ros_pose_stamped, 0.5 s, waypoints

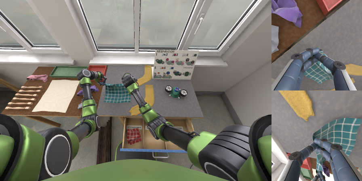R 643 95 878, 27 21 -94, -96 0 -27, 0, tips 0 -4 146, 12 2 147, -12 1 147. L 652 303 871, 16 -9 -98, 71 -68 18, 0, tips 0 2 143, 12 -1 146, -12 2 145. Base. Head 0 57. Camera 104 2 1601, 54 0 -84, 0 -100 0
right_pose: {position: {x: 0.6427, y: 0.0955, z: 0.8781}, orientation: {x: -0.706, y: 0.688, z: -0.025, w: 0.170}}
right_gripper: {position: 0.0000}
right_thumb: {thumb_x: 0.0000, thumb_y: -0.0042, thumb_z: 0.1457}
right_index: {index_x: 0.0115, index_y: 0.0018, index_z: 0.1470}
right_middle: {middle_x: -0.0115, middle_y: 0.0008, middle_z: 0.1467}
left_pose: {position: {x: 0.6524, y: 0.3029, z: 0.8709}, orientation: {x: 0.915, y: 0.392, z: 0.057, w: 0.073}}
left_gripper: {position: 0.0000}
left_thumb: {thumb_x: 0.0000, thumb_y: 0.0019, thumb_z: 0.1427}
left_index: {index_x: 0.0115, index_y: -0.0013, index_z: 0.1463}
left_middle: {middle_x: -0.0115, middle_y: 0.0020, middle_z: 0.1454}
base: {forward: 0.0000, left: 0.0000, turn_left: 0.000}
head: {pan: 0.002, tilt: 0.999}

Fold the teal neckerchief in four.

right_pose: {position: {x: 0.6790, y: 0.0942, z: 0.8781}, orientation: {x: -0.706, y: 0.685, z: -0.035, w: 0.179}}
right_gripper: {position: 0.0001}
right_thumb: {thumb_x: 0.0000, thumb_y: 0.0225, thumb_z: 0.1288}
right_index: {index_x: 0.0115, index_y: -0.0196, index_z: 0.1349}
right_middle: {middle_x: -0.0115, middle_y: -0.0200, middle_z: 0.1345}
left_pose: {position: {x: 0.6890, y: 0.3017, z: 0.8711}, orientation: {x: 0.921, y: 0.375, z: 0.074, w: 0.079}}
left_thumb: {thumb_x: 0.0000, thumb_y: -0.0186, thumb_z: 0.1296}
left_index: {index_x: 0.0115, index_y: 0.0174, index_z: 0.1356}
left_middle: {middle_x: -0.0115, middle_y: 0.0195, middle_z: 0.1351}
